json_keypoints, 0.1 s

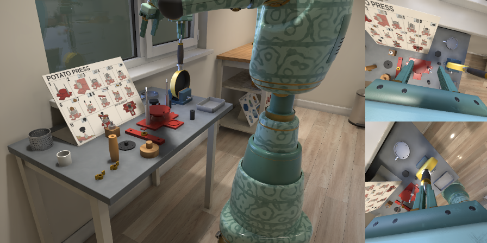R 549 -29 1114, 0 1 -100, -55 -84 0, 5. L 548 231 1155, 34 0 -94, -2 -100 0, 60. Base. Camera -235 1191 1312, 48 -77 -42, -84 -54 1
{"right": {"points": [549.4, -30.0, 1233.5, 555.9, -18.6, 1113.6, 542.1, -39.7, 1113.5]}, "left": {"points": [506.9, 231.4, 1267.5, 547.3, 190.8, 1154.7, 549.1, 271.0, 1155.0]}, "base": [0.0, 0.0, 0.000]}

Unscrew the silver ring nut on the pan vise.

{"right": {"points": [550.4, -32.8, 1233.0, 551.7, -22.2, 1113.1, 549.7, -42.4, 1113.0]}, "left": {"points": [507.6, 230.5, 1267.4, 547.9, 190.0, 1154.5, 549.7, 270.2, 1154.9]}}
